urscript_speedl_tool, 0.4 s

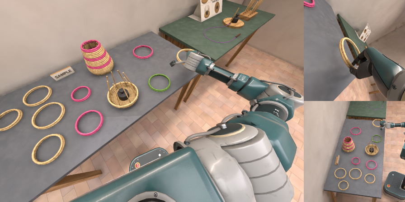R 253 463 559, 32 90 30, 8 -35 93, 0, tips 15 36 124, 16 58 126, 6 44 68, -10 40 60, -21 39 55. Base. Camera 535, 0 86 50, 100 0 0

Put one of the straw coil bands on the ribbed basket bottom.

speedl(in_tool([0.032, 0.061, -0.162, -0.16, 0.21, -0.64]), a=5)
rq_move(255)
set_thumb([0.000, 0.000, 0.000])
set_index([0.000, 0.000, 0.000])
set_middle([0.000, 0.001, -0.002])
set_ring([-0.001, 0.003, -0.003])
set_little([-0.002, 0.003, -0.001])
set_base([0.000, 0.000, 0.000])
